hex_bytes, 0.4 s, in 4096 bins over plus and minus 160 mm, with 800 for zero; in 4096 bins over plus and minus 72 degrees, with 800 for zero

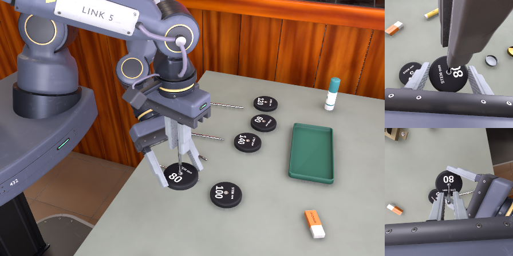R -34 447 534, 0 100 0, -79 0 62, 15. L -34 523 535, 41 64 -65, -84 0 -54, 69. Camera 628, -1 61 79, 100 2 0

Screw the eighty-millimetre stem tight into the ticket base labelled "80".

8077FD7FC7FE8042ACDDF80080080080080080075F
